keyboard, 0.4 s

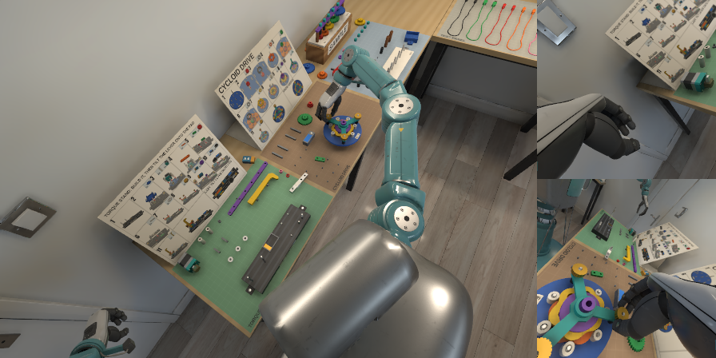R 121 825 703, 0 100 0, -85 0 -52, 19, tips 15 29 125, 24 63 125, 6 63 126. L -496 773 2, 0 100 -1, 63 -1 -78, 16, tips 15 -31 125, 24 -63 126, 7 -63 126. Base. Camera 916, -11 87 47, 99 13 0

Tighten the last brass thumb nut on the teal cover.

R> d1 r1 w1 e6 x16 thumb 1 8 -2 index -1 0 0 middle 0 -4 -1
